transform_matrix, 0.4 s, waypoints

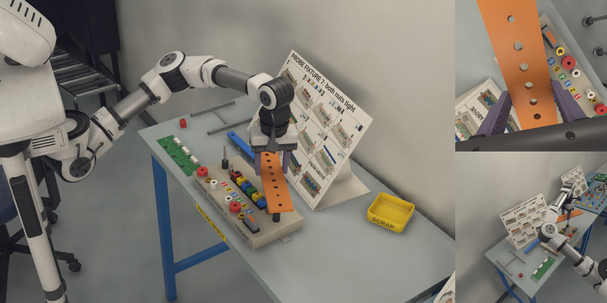R 702 -252 176, 0 1 -100, -96 27 0, 58. Base. Camera 178 -1259 1097, 30 74 -61, 93 -37 0
matrix: -0.273 -0.962 -0.004 0.702 -0.962 0.273 0.005 -0.252 -0.004 0.005 -1.000 0.176; gripper: 0.058
base: 0.000 0.000 0.000

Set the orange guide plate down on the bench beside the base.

matrix: -0.704 -0.710 0.007 0.727 -0.710 0.704 -0.002 -0.347 -0.004 -0.006 -1.000 0.147; gripper: 0.048
